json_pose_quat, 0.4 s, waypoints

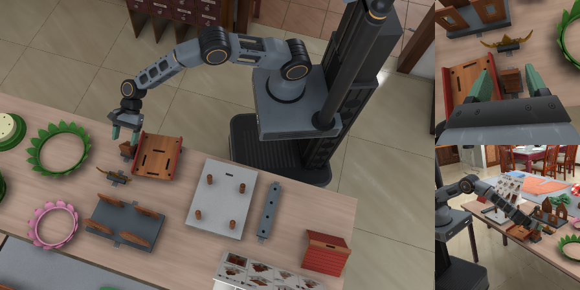R 688 195 825, 29 71 -64, 93 -37 0, 63. Base. Camera 388 853 2065, -3 -44 -90, -100 7 0
{"arm": {"position": [0.688, 0.195, 0.825], "rotation": [0.237, -0.751, -0.507, -0.350], "gripper": 0.063}, "base": [0.000, 0.000, 0.000]}

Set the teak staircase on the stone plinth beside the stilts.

{"arm": {"position": [0.695, 0.208, 0.786]}}
